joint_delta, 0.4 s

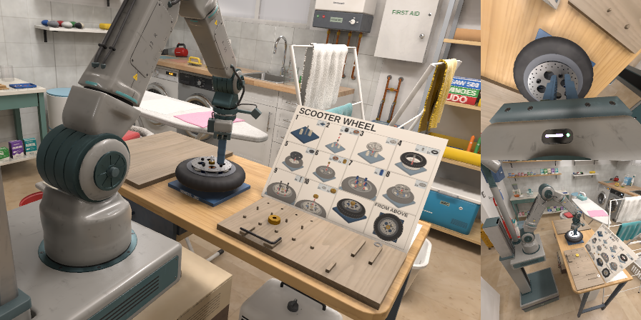R joints -2 27 3 109 -2 44 -114, 535 33 110, -1 0 -100, -87 -49 1, 15. Torso joints 551. Base. Camera -304 -491 482, 82 45 -35, 51 -85 10

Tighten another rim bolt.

R613513641498406504039500 B500500500
